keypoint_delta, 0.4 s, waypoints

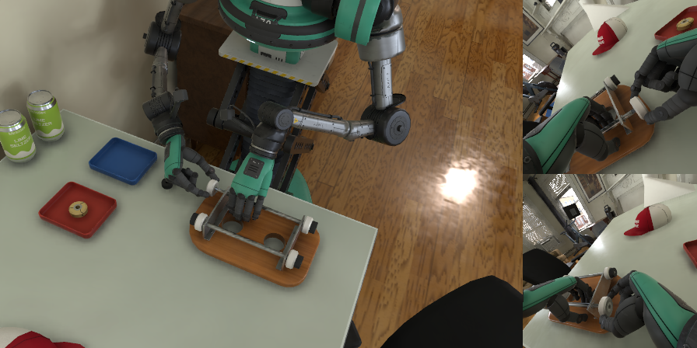R -37 779 687, 83 46 -32, -39 7 -92, 20, tips 13 23 124, 14 70 125, 7 45 63, -10 43 56, -22 42 51. L 37 805 654, -2 100 0, 38 1 92, 22, tips 16 -28 124, 21 -64 126, 4 -66 125, -12 -66 122, -28 -68 109. Camera 837, 8 73 68, 99 -10 0

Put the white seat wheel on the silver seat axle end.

R510501495494501486506499513t502520495i503480494m500500500r500500500l500500500 L500516502508500513499502490t499510501i501498501m500498501r500500500l500500500
